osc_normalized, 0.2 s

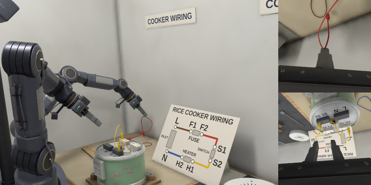R 319 -73 295, 67 -11 -73, 12 99 -5, 31. L 718 339 176, 55 -22 -81, 37 93 0, 0. Base. Camera 17 -1198 606, 40 90 -17, 91 -41 -7

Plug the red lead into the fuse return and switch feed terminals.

[0.024, -0.003, 0.018, 0.005, 0.011, 0.162, 0.44, -0.076, -0.073, 0.272, 0.006, 0.010, 0.022, 1.00, 0.000, 0.000, 0.000]
